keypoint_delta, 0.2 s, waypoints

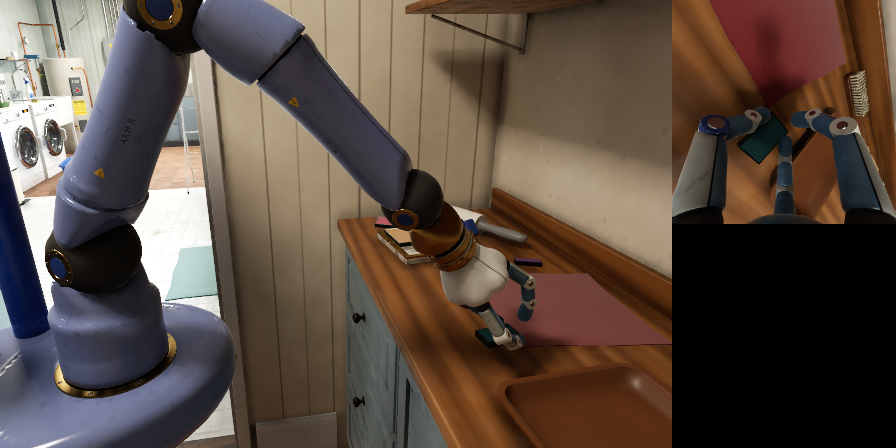R 243 354 558, 62 77 14, 56 -31 -77, 31, tips 0 -26 146, 15 9 143, -22 15 146. Base. Camera 409, -1 34 94, 100 2 0

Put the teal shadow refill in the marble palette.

R496472541508495490495502509t500503500i504502502m502494499 B500500500
